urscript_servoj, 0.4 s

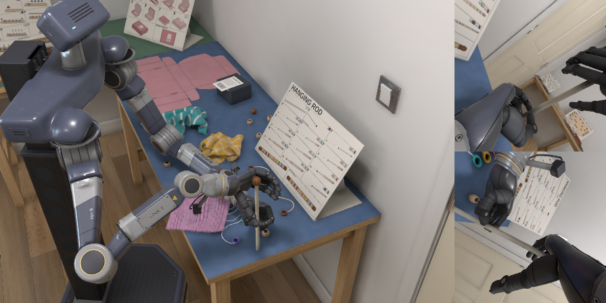R joints 66 58 -83 112 28 -40 -49, 592 -225 1013, 89 -35 -30, 35 94 -7, 69, tips 60 -13 115, 21 71 125, 4 72 126, -13 72 121, -27 74 109. L joints -13 30 -33 55 135 -17 -25, 558 -212 888, -2 -100 5, -100 2 7, 0, tips 17 -35 106, 20 -54 108, 6 -45 63, -10 -43 56, -22 -42 51. Torso joints 542. Base. Camera 560 -1169 1953, -7 77 -63, 100 7 -2
servoj([1.1598, 1.0103, -1.4434, 1.9527, 0.4877, -0.6999, -0.8596]) # right
rq_move(71) # right
set_thumb([0.060, -0.013, 0.115]) # right
set_index([0.021, 0.071, 0.125]) # right
set_middle([0.004, 0.072, 0.126]) # right
set_ring([-0.013, 0.072, 0.121]) # right
set_little([-0.027, 0.074, 0.109]) # right
servoj([-0.2188, 0.5322, -0.5738, 0.9625, 2.3531, -0.2936, -0.4378]) # left
rq_move(255) # left
set_thumb([0.017, -0.035, 0.106]) # left
set_index([0.020, -0.054, 0.108]) # left
set_middle([0.006, -0.045, 0.063]) # left
set_ring([-0.010, -0.043, 0.056]) # left
set_little([-0.022, -0.042, 0.051]) # left
set_torso([0.542])
set_base([0.000, 0.000, 0.0000])

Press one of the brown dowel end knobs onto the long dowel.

servoj([1.1606, 1.0082, -1.4451, 1.9517, 0.4861, -0.6979, -0.8603]) # right
rq_move(113) # right
set_thumb([0.060, -0.013, 0.116]) # right
set_index([0.022, 0.054, 0.121]) # right
set_middle([0.005, 0.055, 0.120]) # right
set_ring([-0.013, 0.056, 0.117]) # right
set_little([-0.027, 0.058, 0.107]) # right
servoj([-0.2198, 0.5309, -0.5723, 0.9603, 2.3538, -0.2948, -0.4393]) # left
set_thumb([0.019, -0.048, 0.100]) # left
set_index([0.022, -0.040, 0.097]) # left
set_middle([0.006, -0.045, 0.064]) # left
set_little([-0.021, -0.041, 0.051]) # left
set_base([0.000, 0.000, -0.0003])
